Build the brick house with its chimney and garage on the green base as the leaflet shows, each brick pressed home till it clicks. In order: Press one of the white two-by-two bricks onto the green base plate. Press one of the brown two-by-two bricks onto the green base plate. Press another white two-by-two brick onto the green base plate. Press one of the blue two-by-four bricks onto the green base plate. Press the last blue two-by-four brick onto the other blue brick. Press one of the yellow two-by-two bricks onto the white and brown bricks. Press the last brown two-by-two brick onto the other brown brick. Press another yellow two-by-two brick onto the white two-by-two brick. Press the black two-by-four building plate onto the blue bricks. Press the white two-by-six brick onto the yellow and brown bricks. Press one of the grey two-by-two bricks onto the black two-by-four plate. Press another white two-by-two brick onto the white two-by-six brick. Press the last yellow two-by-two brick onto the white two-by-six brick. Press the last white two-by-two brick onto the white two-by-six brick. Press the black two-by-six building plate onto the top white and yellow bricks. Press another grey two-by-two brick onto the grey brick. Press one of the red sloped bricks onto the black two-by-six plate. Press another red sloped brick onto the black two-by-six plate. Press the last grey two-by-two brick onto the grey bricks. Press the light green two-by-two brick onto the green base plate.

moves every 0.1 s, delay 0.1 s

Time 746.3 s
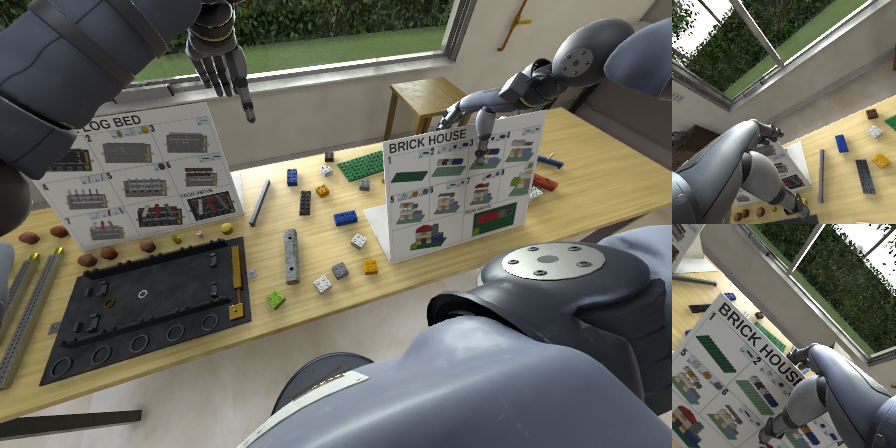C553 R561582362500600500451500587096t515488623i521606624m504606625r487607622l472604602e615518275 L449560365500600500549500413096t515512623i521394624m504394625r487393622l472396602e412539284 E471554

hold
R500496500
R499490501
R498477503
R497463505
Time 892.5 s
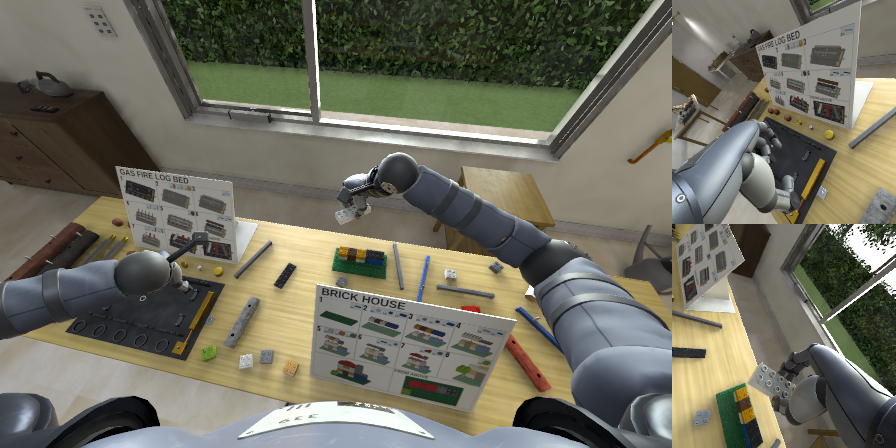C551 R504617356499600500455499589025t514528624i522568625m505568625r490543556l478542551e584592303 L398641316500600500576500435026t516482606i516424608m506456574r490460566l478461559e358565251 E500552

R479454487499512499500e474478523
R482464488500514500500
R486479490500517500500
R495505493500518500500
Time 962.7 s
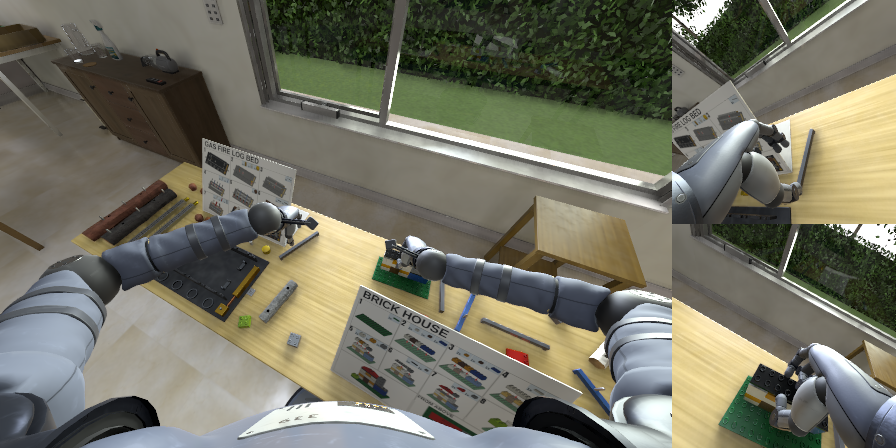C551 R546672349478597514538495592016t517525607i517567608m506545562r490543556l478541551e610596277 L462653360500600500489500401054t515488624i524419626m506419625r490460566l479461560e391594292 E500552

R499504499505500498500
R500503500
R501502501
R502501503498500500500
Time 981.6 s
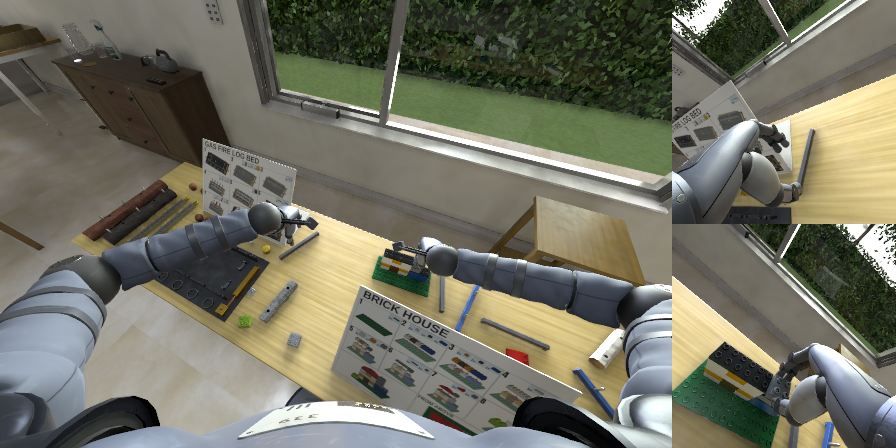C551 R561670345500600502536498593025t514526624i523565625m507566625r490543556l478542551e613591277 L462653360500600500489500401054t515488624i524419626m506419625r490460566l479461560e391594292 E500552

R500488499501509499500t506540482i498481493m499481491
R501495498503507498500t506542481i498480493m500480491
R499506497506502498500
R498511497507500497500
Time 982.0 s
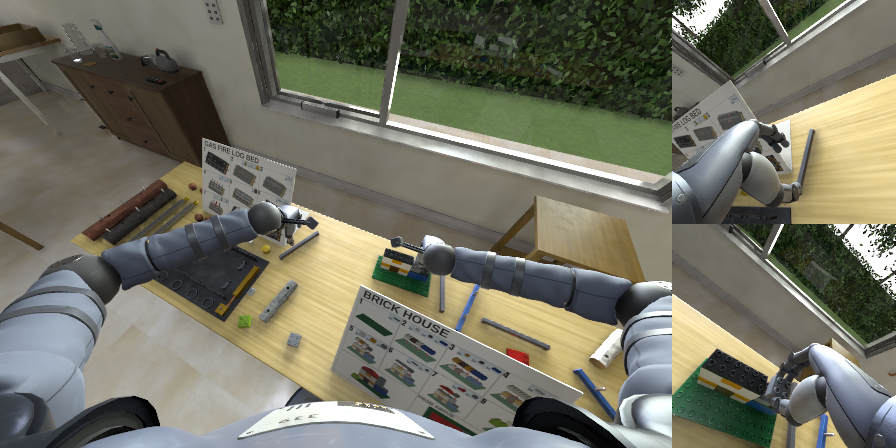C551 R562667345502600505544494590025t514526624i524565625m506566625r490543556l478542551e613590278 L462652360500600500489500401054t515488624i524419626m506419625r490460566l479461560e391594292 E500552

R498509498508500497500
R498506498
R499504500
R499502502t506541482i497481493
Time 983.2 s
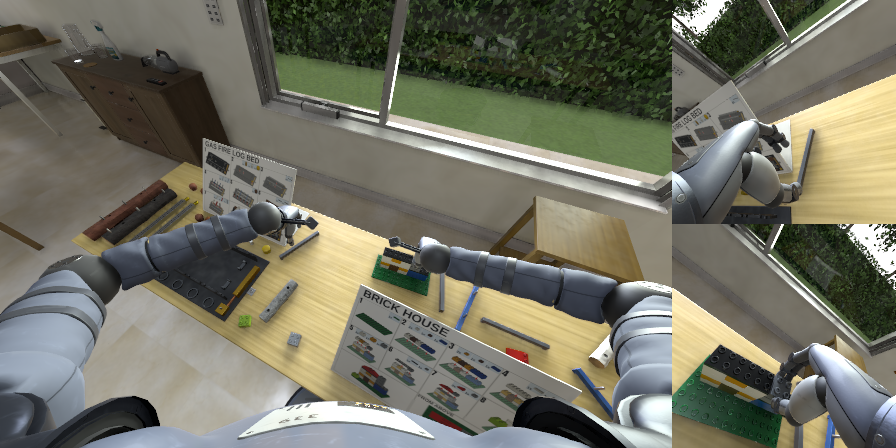C551 R561672348500600502544498590025t514525624i523565625m507566624r490543556l478542551e611593280 L462652361500600501489501401054t515488624i524419626m506419625r490460566l479461560e391594293 E500552

hold
hold
R500505499t507545478i497480492m498480491
R500498499e502495501
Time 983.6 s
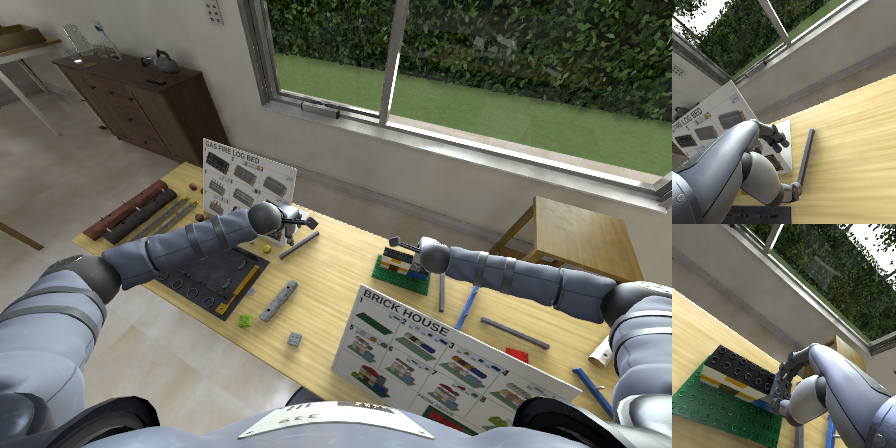C551 R561671347500600502544498590025t513525624i524565624m507566624r490543556l478542551e611593280 L462652361500600501489501401054t515488624i524419626m506419625r490460566l479461560e391594293 E500552

R500496500i496479492m498479490
R500495500
R499496498
hold
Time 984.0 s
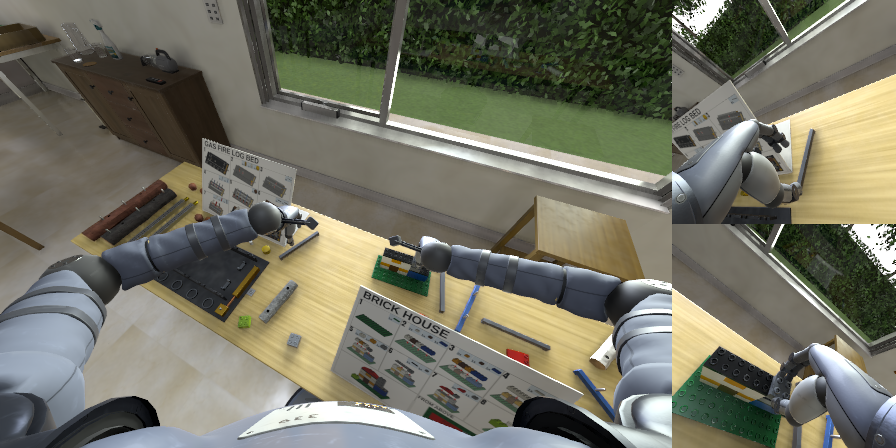C551 R561670346500600501544499590025t513526624i522565625m507566624r490543556l478542551e611592280 L462653360500600500489500401054t515488624i524419626m506419625r490460566l479461560e391594292 E500552

R500499500
hold
hold
hold
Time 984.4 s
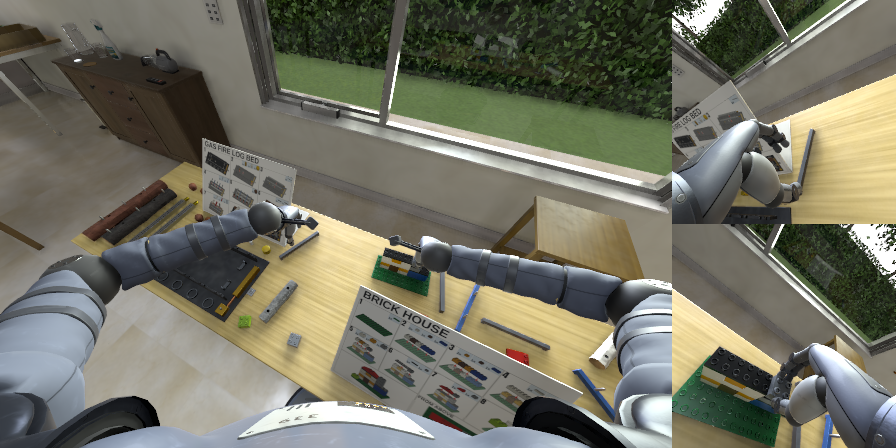C551 R561670346500600501544499590025t513526624i522565625m507566624r490543556l478542551e611591279 L462653360500600500489500401054t515488624i524419626m506419625r490460566l479461560e391594291 E500552

hold
R501493499501498500500
R502488499503495500500
R501495498505496499500
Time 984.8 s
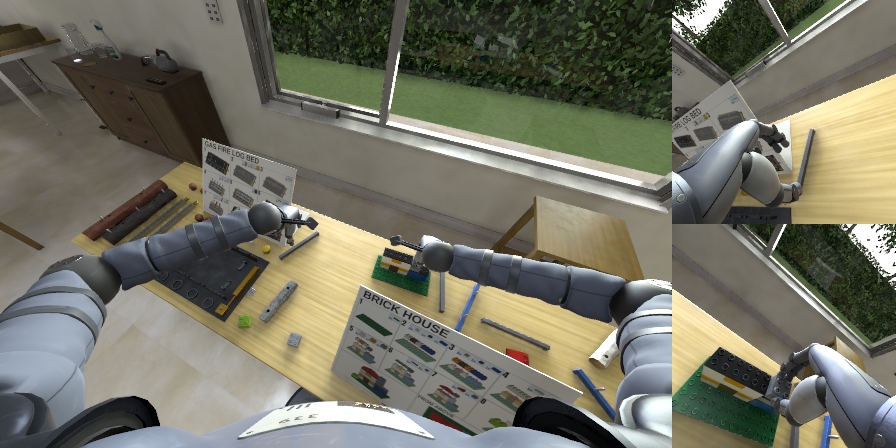C551 R561668346500600502542498591025t513526624i522565625m507566624r490543556l478542551e612591279 L462653360500600500489500401054t515488624i524419626m506419625r490460566l479461560e391594292 E500552

R499506497506499498500
R498510497507500497500
R498509498507500497500t506544479
R498507498505500498500
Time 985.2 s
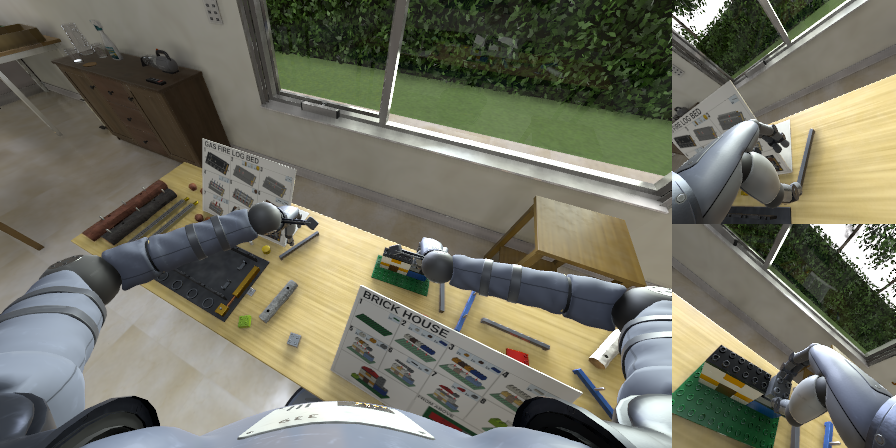C551 R561670345503599511540488591025t513526624i522565625m507566624r490543556l478542551e613592277 L462653360500600500489500401054t515488624i524419626m506419625r490460566l479461560e391594292 E500552

R499504500
R500502502
R500501504499500500500
R500501505493500503500
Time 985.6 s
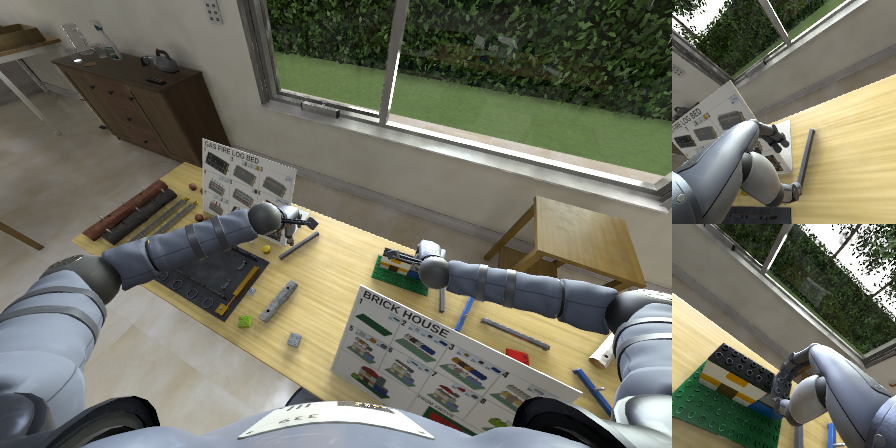C551 R561671346504599514540485591025t513526624i522565625m507566624r490543556l478542551e611594277 L462653360500600500489500401054t515488624i524419626m506419625r490460566l479461560e391594292 E500552

R501502506487500505500
R501505504490500504500
R501507501
R500510499
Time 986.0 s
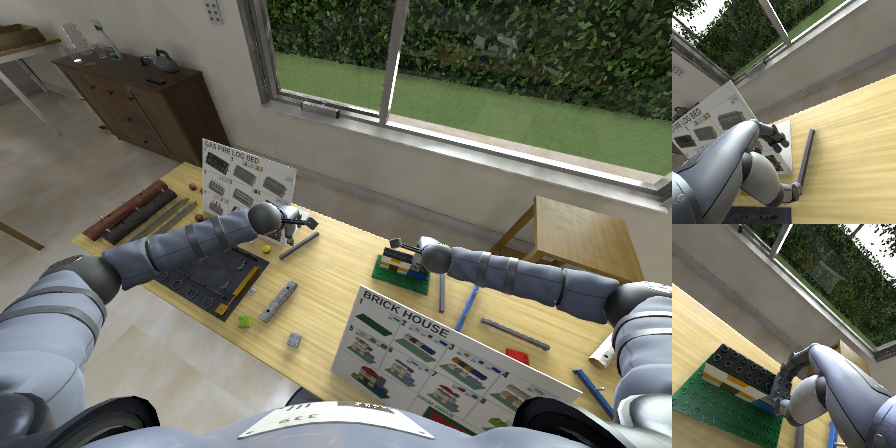C551 R561672348499600502540499592025t513526624i522565624m507566624r490543556l478542551e611593279 L462653360500600500489500401054t515488624i524419626m506419625r490460566l479461560e391594292 E500552

R500512499e497502502
R500510499
hold
Rt508545478
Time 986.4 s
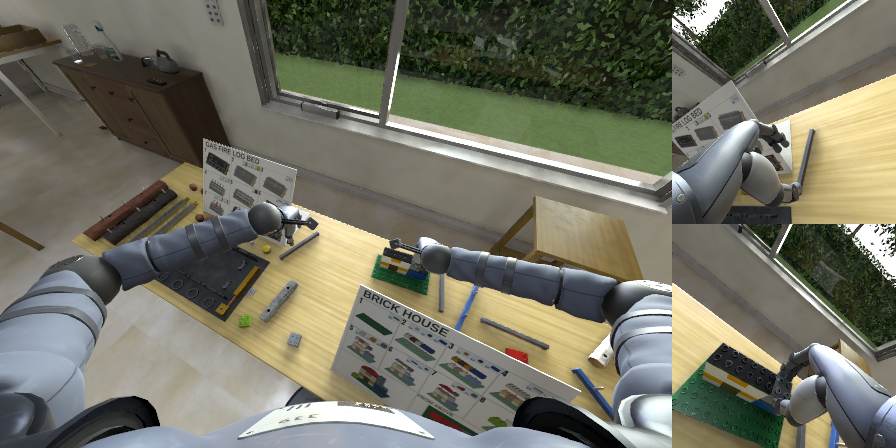C551 R561673348499600502540498592025t512525624i522565624m507566624r490543556l478542551e611593280 L462653361500600501489501401054t515488624i524419626m506419625r490460566l479461560e391595292 E500552

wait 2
R500504499t504525492i500489497m499489496
R500500499t499500500i500499500m500499500
R500499500t500498500i500501500m500501500
R500498499t500498500i499503500m500502500
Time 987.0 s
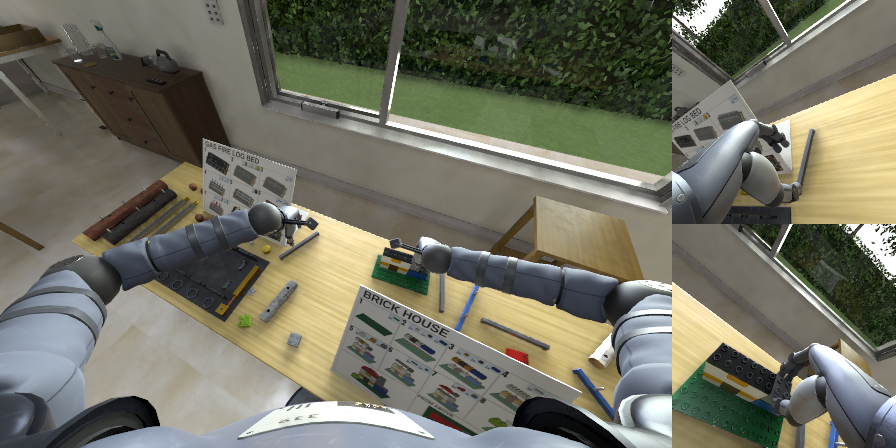C551 R561673347499600501540499592027t513525624i523566625m506566624r490543556l478542551e611592279 L462653360500600500489500401054t515488624i524419626m506419625r490460566l479461560e391594292 E500552

R500494499t500498500i499504500m500503500
R500490499501500500500t501492500i500509500m500508500r500499502l500499501
R502486497501498500500t501488500i501513500m500514500r500497503l501497503
R504483494501494500500t502491500i501510501m500510501r500498506l500499504
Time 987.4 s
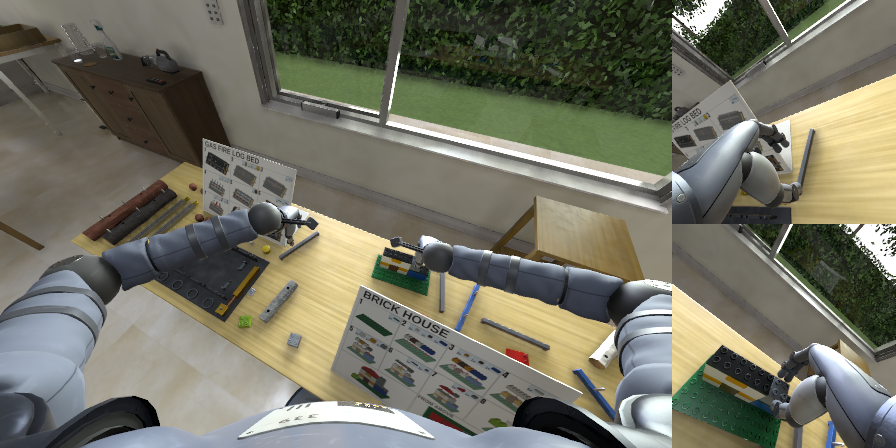C551 R561670347499600502540499592035t513520624i522571625m507571624r490542556l478542551e612591279 L462653360500600500489500401054t515488624i524419626m506419625r490460566l479461560e391594292 E500552

R508485491500489501500i501505500r500499504l500499503
R511490488500486501500t501500500m500501500r500500503l500499506
R512493485500484501500i501501500r500500502
R512494484500482502500r500500502l501500504
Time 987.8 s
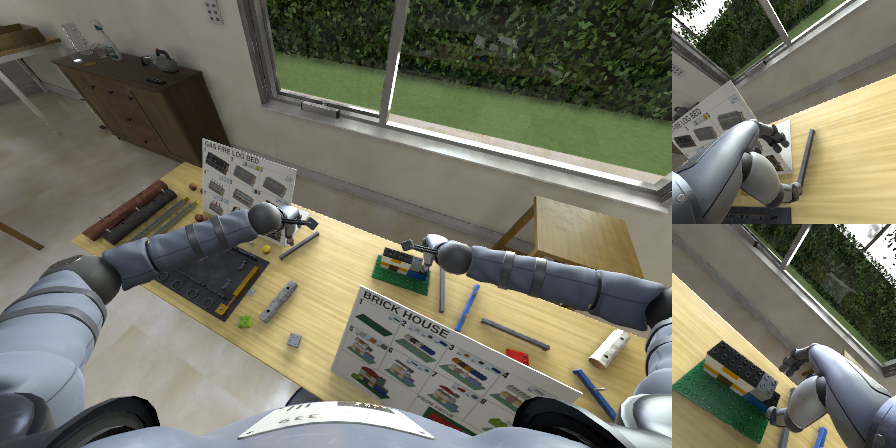C551 R564664344498600502526498597054t514512624i523580625m507581625r490540561l478539556e618585273 L462653360500600500489500401054t515488624i524419626m506419625r490460566l479461560e391594291 E500552

R513495484500482502500r500500502
R513495484500482502500r500500502
R513496484500482502500r500500502
R513496485500482501500r500500502
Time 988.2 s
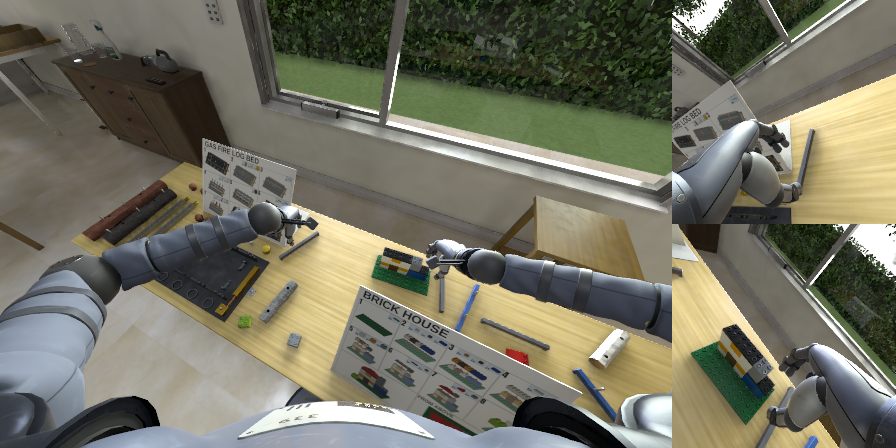C551 R569662336495600501499499600054t515512624i524582625m507581625r490540564l479539560e626577264 L462653360500600500489500401054t515488624i524419626m506419625r490460566l479461560e391594292 E500552

R513496485499482501500
R513496484499482502500
R513496484499482502500
R513496484499483501500
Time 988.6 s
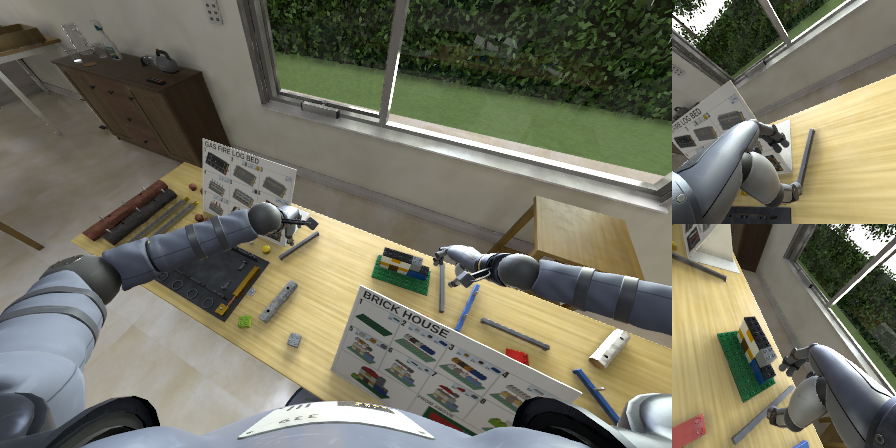C551 R576660329493600499468499595054t515512624i524582625m507581625r490540566l479539560e631567255 L462653360500600500489500401054t515488624i524419626m506419625r490460566l479461560e391594292 E500552

R511496486499484501500
R509497488499486501500e503487496
R509497490500487501500e502490496
R509496489499487501500
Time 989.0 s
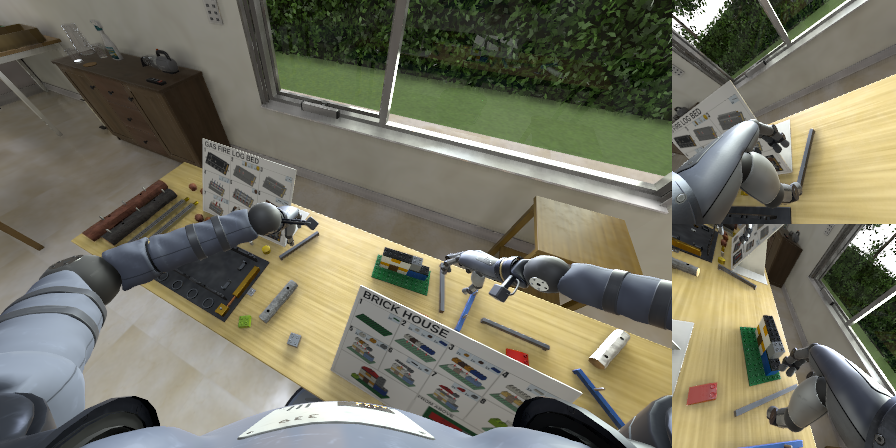C551 R580658323492600496450499587054t515512624i524582625m507581625r490540566l479539560e632562252 L462653360500600500489500401054t515488624i524419626m506419625r490460566l479461560e391594292 E500552

R510497487499486501500
R510496486499484501500
R511496485499482501500
R511496485499482501500
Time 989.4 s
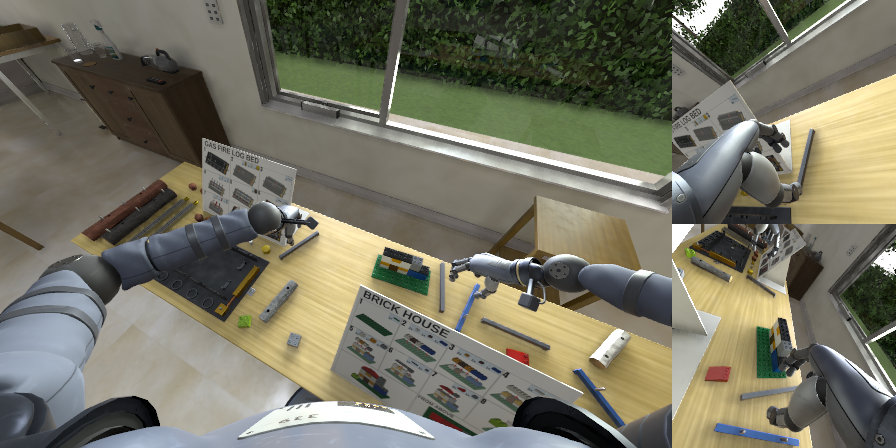C551 R584656318492599494433499574054t515512624i524582625m507581625r490540566l479539560e633560248 L462652360500600500489500401054t515488624i524419626m506419625r490460566l479461560e391594292 E500552

R512497485499482501500
R512498486499481501500
R512499486498481501500
R508500490499487501500
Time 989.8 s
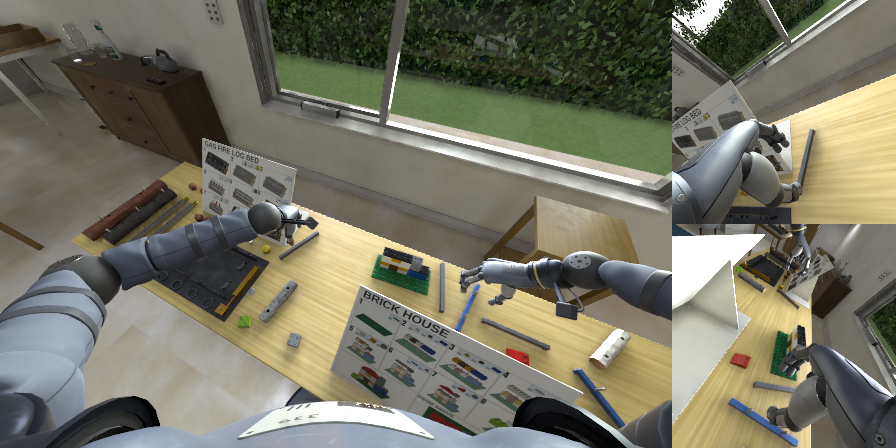C551 R590655311492599490415499553054t515512624i524582625m507581625r490540566l479539560e633559246 L462653360500600500489500401054t515488624i524419626m506419625r490460566l479461560e391594292 E500552

R503500496500494500500
hold
R500500500
hold
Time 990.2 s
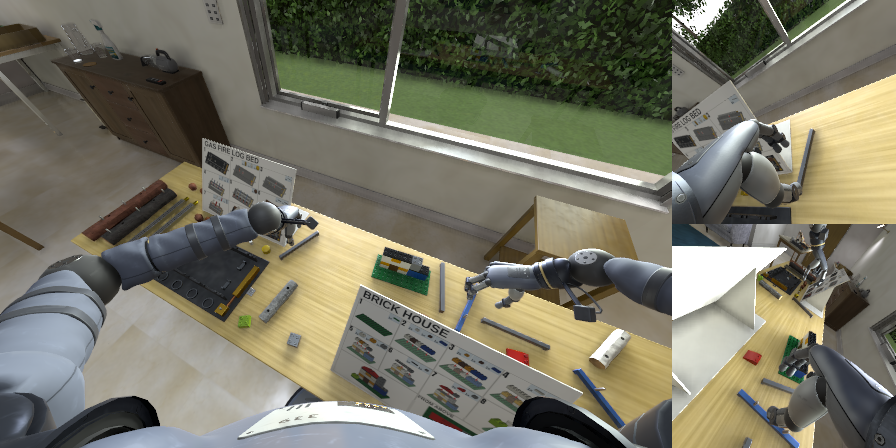C551 R592655309493599489409499542054t515512624i524582625m507581625r490540566l479539560e633560247 L462653360500600500489500401054t515488624i524419626m506419625r490460566l479461560e391594292 E500552

R503502497499496500500
R508504491498488500500
R511506489499483500500
R512507489499482500500
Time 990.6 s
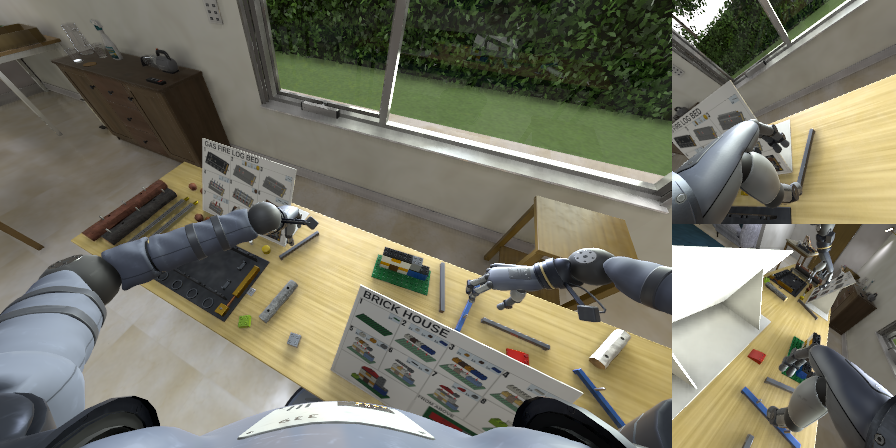C551 R594656307494599487406499534054t515512624i524582625m507581625r490540566l479539560e633560248 L462653360500600500489500401054t515488624i524419626m506419625r490460566l479461560e391594292 E500552

R512509489498482500500
R511510490498482500500
R511511490498482500500
R511511490499482500500
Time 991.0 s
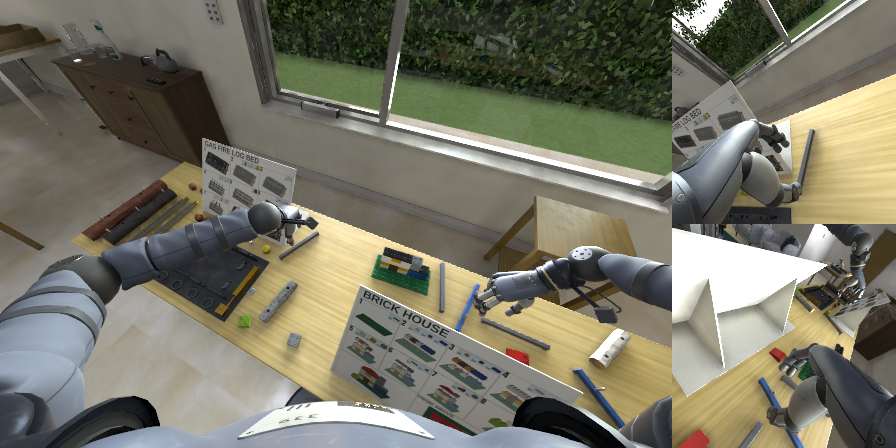C551 R599660302498599484400499507054t515512624i524582625m507581625r490540566l479539560e632562252 L462653360500600500489500401054t515488624i524419626m506419625r490460566l479461560e391594292 E500552

R511511490499482500500
R511510490498482499500e496504514
R511510490498482499500e496503513
R511511490499482499500e496504512
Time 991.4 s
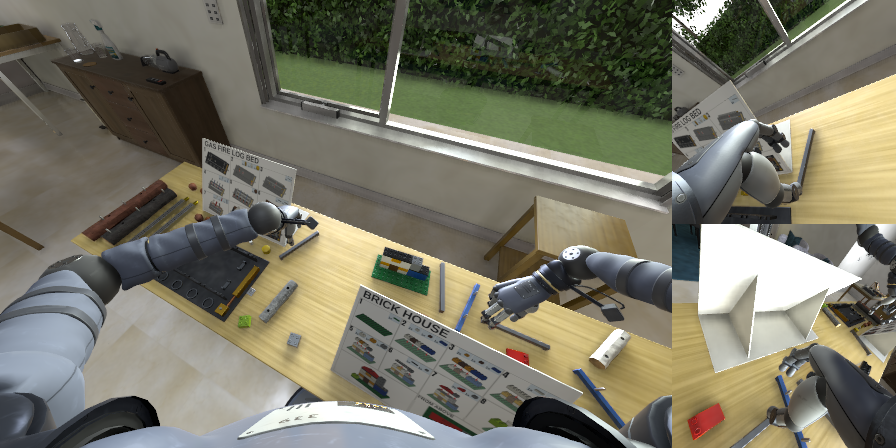C551 R604664297503598482402499480054t515512624i524582625m507581625r490540566l479539560e630565258 L462653360500600500489500401054t515488624i524419626m506419625r490460566l479461560e391594292 E500552

R512511489499482499500
R511511489498482499500
R511511489498483499500
R511510490499482499500
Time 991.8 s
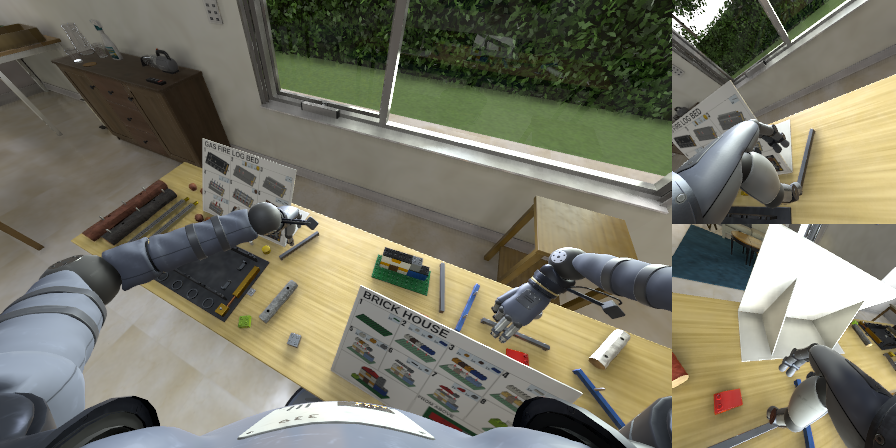C551 R610669293509598482411500454054t515512624i524582625m507581625r490540566l479539560e628567262 L462653360500600500489500401054t515488624i524419626m506419625r490460566l479461560e391594292 E500552

R511510489499482499500
R511511489499482499500
R511511489499482499500
R511511489499482498500
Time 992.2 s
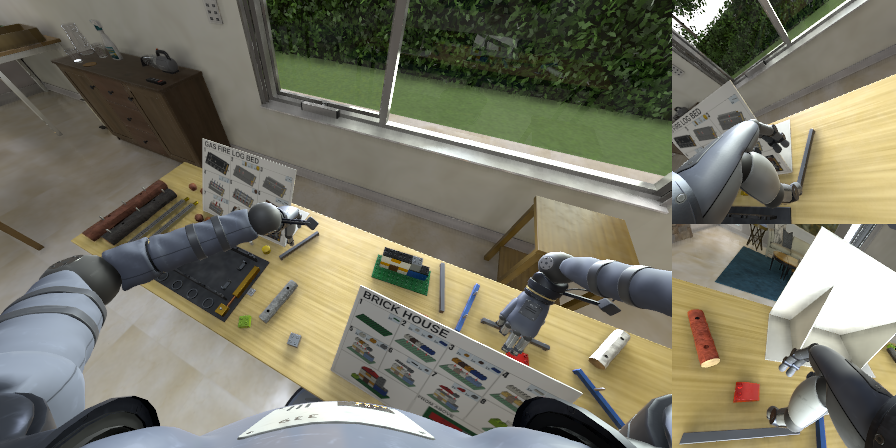C551 R615675287516597484430500429054t515512624i524582625m507581625r490540566l479539560e627570265 L462653360500600500489500401054t515488624i524419626m506419625r490460566l479461560e391594292 E500552

R510510490499483498500
R510510490500484499500
R509510491500486499500
R508509492499488499500e498501504
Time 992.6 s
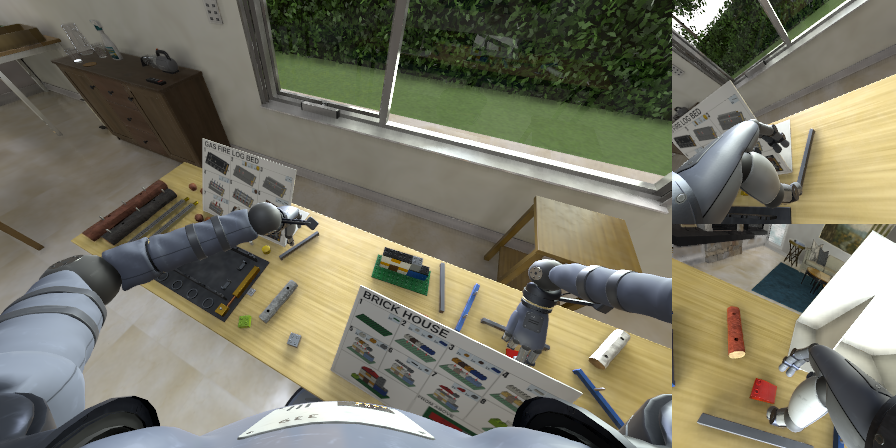C551 R620679284521597487448500415054t515512624i524582625m507581625r490540566l479539560e626572266 L462653360500600500489500401054t515488624i524419626m506419625r490460566l479461560e391594291 E500552

R506508494499490499500e498501504
R504507496500493499500e498502504
R502507497500496500500
R501506499
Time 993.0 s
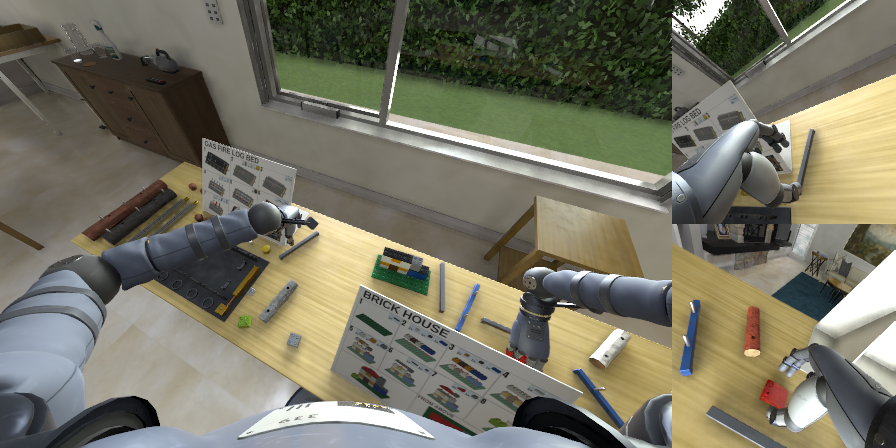C551 R623683281524597490461500408054t515512624i524582625m507581625r490540566l479539560e625573268 L462653360500600500489500401054t515488624i524419626m506419625r490460566l479461560e391594292 E500552

R500504500
R500502500
R500501500
hold
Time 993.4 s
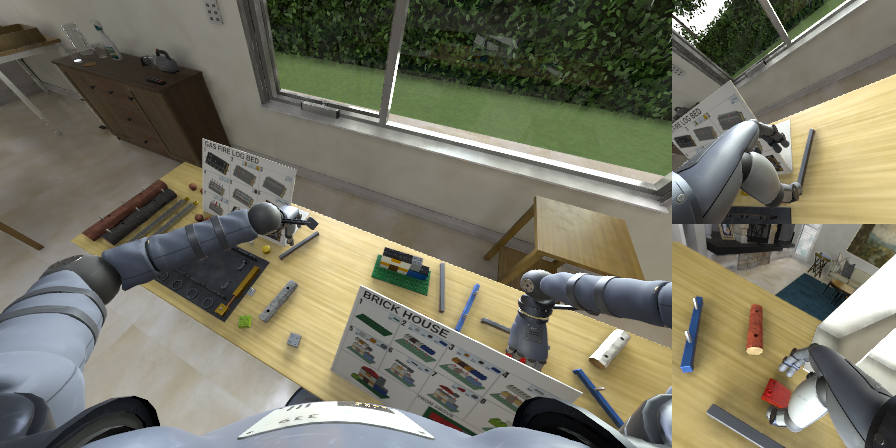C551 R623685281524597490462500407054t515512624i524582625m507581625r490540566l479539560e625574269 L462653360500600500489500401054t515488624i524419626m506419625r490460566l479461560e391594292 E500552

hold
R499507501t500505500i500495500m500495500
R498513501t500512500i500488500m500489500
R498513500t500512500i500488500m500488500
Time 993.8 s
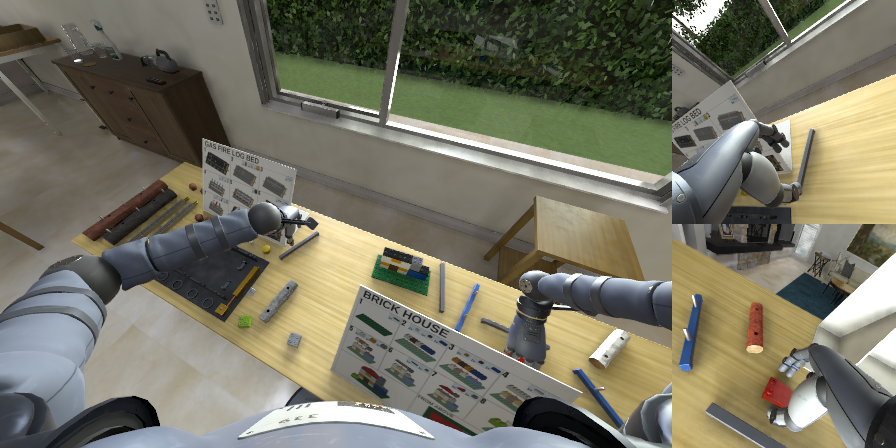C551 R623687281524597490462500407049t515515624i524579626m507578625r490540566l479539560e624575270 L462653360500600500489500401054t515488624i524419626m506419625r490460566l479461560e391594292 E500552

R499511500t500511500i500487500m500489500
R500506500t500510500i500494500m500490500
Rt500499500i500499500m499500500
Rt502516495i499492497m499494497r500500499l500500499
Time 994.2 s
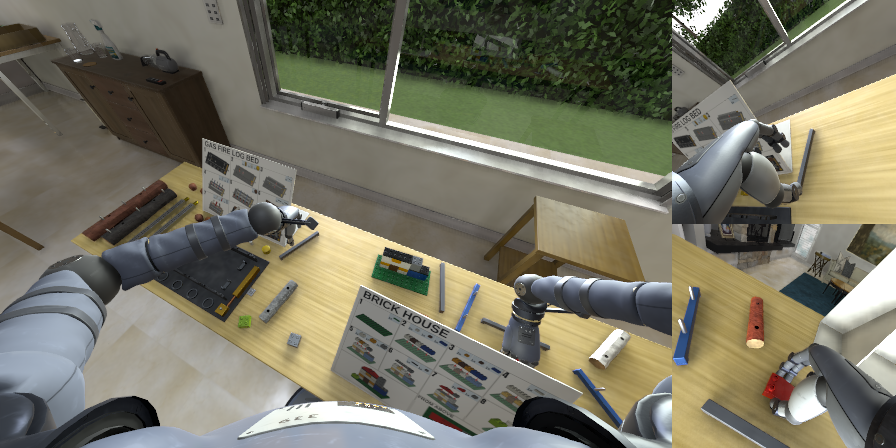C551 R622690281524597490462500407028t515524625i524568626m507567626r490540566l479539560e622578271 L462653360500600500489500401054t515488624i524419626m506419625r490460566l479461560e391594292 E500552

Rt504533487i498483494m499486493r500500497l500500497
Rt506544478i497477491m499479490
Rt505542480r500500497
Rt505543479i496475491m499478490r500500497l501501498
